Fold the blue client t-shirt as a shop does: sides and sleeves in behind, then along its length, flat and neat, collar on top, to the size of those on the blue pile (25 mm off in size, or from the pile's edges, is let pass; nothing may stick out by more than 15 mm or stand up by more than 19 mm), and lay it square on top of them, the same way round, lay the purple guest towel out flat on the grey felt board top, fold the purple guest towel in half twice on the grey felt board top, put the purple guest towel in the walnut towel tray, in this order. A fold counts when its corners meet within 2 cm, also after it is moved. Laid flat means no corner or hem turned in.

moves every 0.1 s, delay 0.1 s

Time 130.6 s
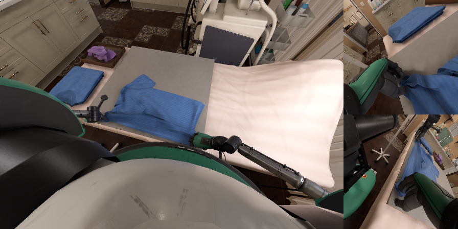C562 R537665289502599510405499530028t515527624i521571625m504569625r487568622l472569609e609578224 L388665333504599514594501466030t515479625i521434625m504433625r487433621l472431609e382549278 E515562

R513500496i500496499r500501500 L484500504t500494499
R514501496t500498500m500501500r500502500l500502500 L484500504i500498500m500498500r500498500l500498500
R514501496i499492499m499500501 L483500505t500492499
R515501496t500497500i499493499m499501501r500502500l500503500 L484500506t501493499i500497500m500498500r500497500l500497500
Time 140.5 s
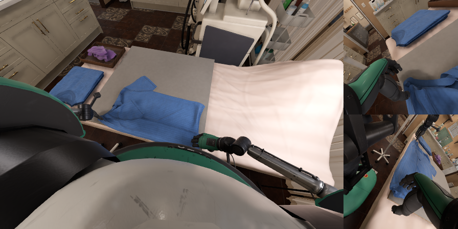C562 R541658286503599510405499530065t515507624i521587625m504587626r487587622l473589609e614572221 L383659332504599514594501466065t515493624i521413625m504413625r488413621l472411609e380542276 E515562

R501486502 L501486501
R501486501 L501486501
R500487501 L500487501
R500489501 L500489501
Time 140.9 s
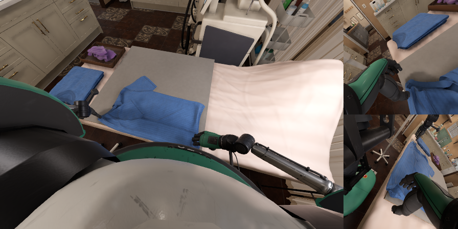C562 R542653287503599510405499530065t515507624i521587625m504587626r487587622l473589609e616570221 L383653333504599514594501466065t515493624i521413625m504413625r488413621l472411609e379538275 E515562

R500492501 L500492500
R500494501 L500494501
hold
hold
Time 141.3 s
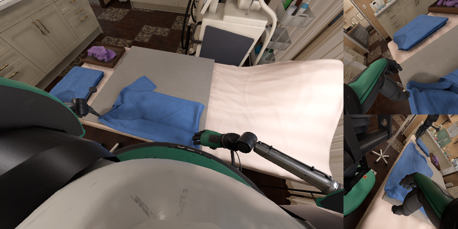C562 R542650287503599510405499530065t515507624i521587625m503587626r487587622l473589609e617569221 L383650333504599514594501466065t515493624i521413625m504413625r488413621l472411609e378535275 E515562

hold
R501494502 L501494503i500501500
R501488506t500501500r500499500l500499500 L502488507t500499500r500501500l500501500
R502480511i500499500m500499500l499501499 L505480513t501494500i500503500m500501500
R503475515t500502500i500498500m500498500r500498500l500499500 L508475517t500498500i500502500m500502500r500502500l500501500
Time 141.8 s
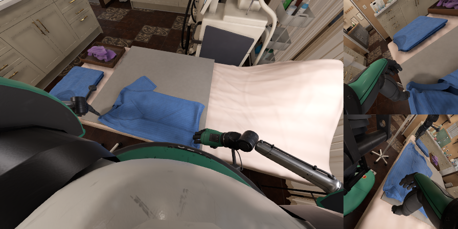C562 R542647288503599510405499530065t515507624i521587625m504587626r487587622l473588609e617568221 L384648334504599514594501467065t515493624i521414625m504413625r488413621l472411609e378534275 E515562

R503470520t501505500l500499500 L512470522t500496500i500503500l500501500
R503468523t500502500i500498500m500498500r500498500l500497500 L515467526t500499500i500501500m500502500r500502500l500502500
R503468526t500503500i500498500r500498500l500498500 L518467529t500497500i500502500m500501500
R502469527t500507500i500495500m500497500r500498500l500498500 L518468529t500499500m500502500r500502500l500502500
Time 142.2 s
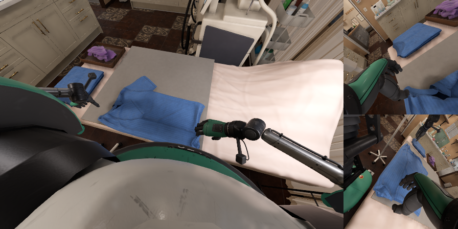C562 R543635296503599510405499530059t515511624i521585625m504585626r487585622l473587609e618566225 L388636343504599514594501467058t515489624i521417625m504415625r488415621l472413609e378530275 E515562

R502469528t500502500i500499500m500499500r500498500 L519470530t500497500i500502500m500501500
R501470528t500506500i500497500m500497500r500498500 L520470530t500501500m500502500r500502500l500502500
R501471529499500500500t500497500i501500500m500499500l500499500 L520471531t500501500m500502500l500501500
R501473529t500497500i500499500m500499500 L520472531499500500500t500501500
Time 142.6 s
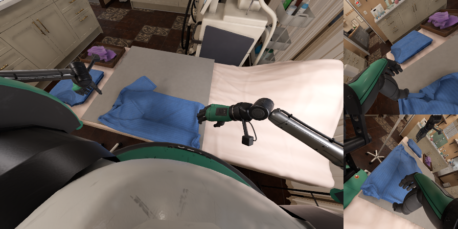C562 R544622307502599510405499530052t515515624i521582625m504583626r487583622l473585609e618566232 L396623355504599514594501466054t515487624i521418625m504417625r488417621l472416609e379533277 E515562

R501474530498500500500 L522473532499499500500
R501475531498500500500t500499500m500499500r500499500l500499500 L523474532499499500500t500499500r500501500l500501500e513520522
R501475532498500500500 L524476532i500501500m500501500e516519525
R501477532498500500500t500501500 L525477533499500501500i500501500m500501500e520519528
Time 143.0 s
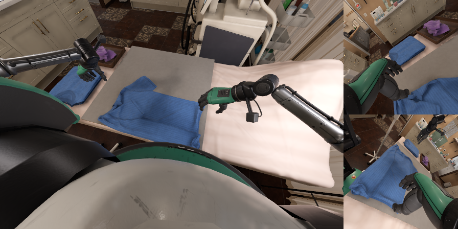C562 R544611319502600508405500530054t515513624i521581625m504582626r487582622l473584609e615567243 L405611368504599512595500468054t515488624i521419625m504418625r488418622l472416609e383541284 E515562

R500478532498500501500 L526479532499499501500t500495500i500503500m500501500
R501478533498500501500m500499500r500499500 L526478532t500499500i500501500r500501500
R501480533i500499500 L527479532500499500500m500501500
R500480532498501500500l500499500 L527479533l500501500
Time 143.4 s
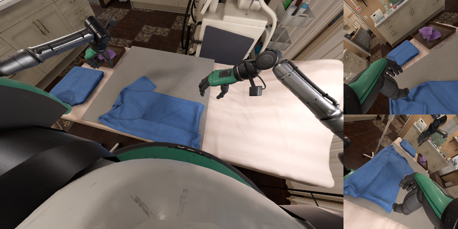C562 R544602332501600504405500530053t515513624i521581625m504581626r487581622l473583609e610566255 L416602381503599511595501468050t515485624i521421625m504419625r488419622l472417609e392549296 E515562

R500480533e486488529 L527480533499500500500
R501481533499500500500t500501500m500499500 L527481532
R501483530499500500500 L525483529500499501500
R500486525499500501500 L522485525500499501500
